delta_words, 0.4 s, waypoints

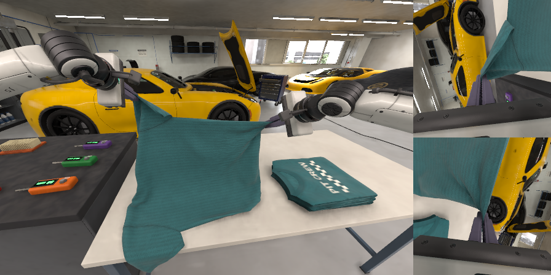R 246 217 510, -16 57 81, -11 -82 56, 4. L -268 111 518, -9 47 88, 5 88 -47, 3. Base. Head 7 29. Camera 540, 0 48 88, 100 0 0

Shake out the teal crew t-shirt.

R left 4 near 31 tipaway 0 close 3 L left 4 near 31 close 3 B530500501 E501500
